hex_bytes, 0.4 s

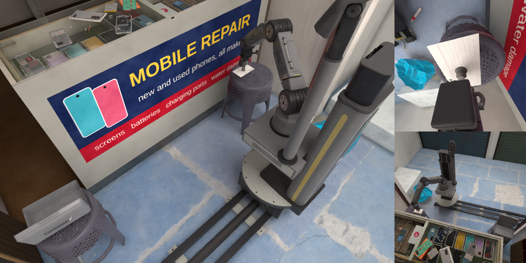R 285 1088 1380, 0 100 0, -65 0 76, 0. Base. Camera 1638, -1 78 63, 100 1 0

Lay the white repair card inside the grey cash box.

C7777E6BA80180F81FFFF800800800
